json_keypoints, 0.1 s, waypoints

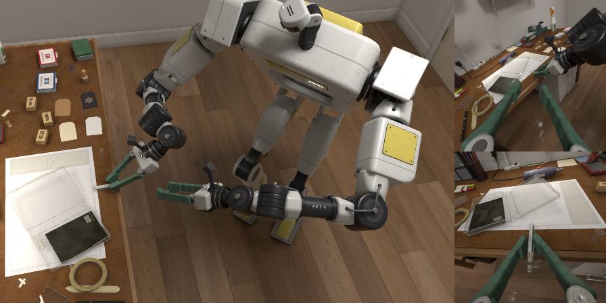R 671 -368 19, 68 -47 -56, -57 -82 -1, 12. L 670 -154 147, 14 -91 -39, -90 5 -43, 42. Camera 1369 333 1386, -58 -26 -77, -50 86 9
{"right": {"points": [589.5, -312.0, 86.6, 680.3, -355.5, 19.4, 662.2, -381.5, 19.2]}, "left": {"points": [653.9, -44.5, 193.1, 642.1, -152.4, 133.3, 698.4, -155.3, 159.9]}}

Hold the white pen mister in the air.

{"right": {"points": [590.0, -311.2, 89.6, 677.2, -360.0, 22.3, 665.5, -376.5, 22.2]}, "left": {"points": [653.7, -43.9, 192.2, 642.6, -152.0, 132.6, 698.9, -154.5, 159.3]}}
